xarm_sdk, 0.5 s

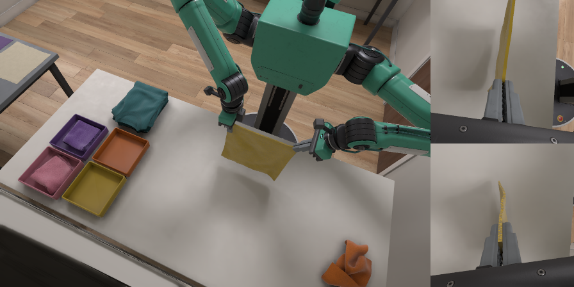R 470 -111 272, 0 7 -100, -100 1 0, 3. L 466 129 304, 0 -58 -82, -100 -1 0, 3. Base. Camera 977 18 1049, -47 -17 -86, -40 91 4
right.set_servo_cartesian([469.8, -111.0, 271.6, -179.9, 4.0, -90.6])
right.set_gripper_position(24)
left.set_servo_cartesian([466.1, 129.4, 304.2, -179.9, -35.2, -89.8])
left.set_gripper_position(20)
base.move(0.0, 0.0, 0.0)

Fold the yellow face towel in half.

right.set_servo_cartesian([484.5, -111.3, 238.4, -180.8, 3.9, -90.2])
right.set_gripper_position(27)
left.set_servo_cartesian([481.4, 129.4, 272.1, -181.0, -35.3, -89.7])
left.set_gripper_position(26)
base.move(-0.1, 0.2, 0.0)
